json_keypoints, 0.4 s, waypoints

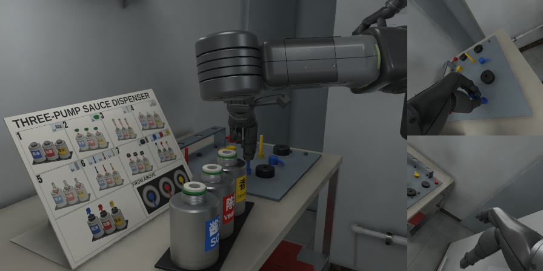R 631 -316 369, 0 0 -100, 83 56 0, 96, tips 15 -12 123, 21 106 124, 4 106 125, -13 107 122, -28 104 102. L 363 331 95, 0 0 -100, -82 57 0, 1, tips 16 -40 125, 23 -57 126, 7 -55 126, -10 -41 60, -22 -40 55. Base. Camera -483 796 421, 89 -36 -27, -37 -93 0
{"right": {"points": [630.5, -315.8, 489.1, 582.6, -348.4, 369.1, 678.7, -283.3, 369.2], "thumb": [14.9, -12.1, 123.1], "index": [21.1, 105.7, 124.2], "middle": [3.9, 106.3, 125.3], "ring": [-12.5, 106.7, 121.6], "little": [-28.2, 104.4, 102.2]}, "left": {"points": [362.7, 331.1, 215.1, 354.2, 336.7, 95.0, 371.8, 324.6, 95.1], "thumb": [15.8, -39.6, 125.1], "index": [23.3, -56.7, 125.5], "middle": [6.5, -55.4, 125.7], "ring": [-9.6, -41.5, 60.1], "little": [-21.7, -40.0, 54.6]}, "base": [0.0, 0.0, 0.000]}

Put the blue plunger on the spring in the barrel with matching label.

{"right": {"points": [629.4, -315.6, 489.6, 581.7, -348.2, 369.5, 677.8, -283.2, 369.7], "thumb": [14.9, -12.0, 123.1]}, "left": {"points": [303.8, 386.9, 291.2, 304.7, 385.3, 170.8, 321.0, 373.9, 172.7], "thumb": [14.8, -46.6, 122.1], "index": [22.6, -53.5, 124.5], "middle": [6.3, -51.5, 124.0], "ring": [-9.6, -41.5, 59.1], "little": [-20.7, -41.0, 53.6]}}
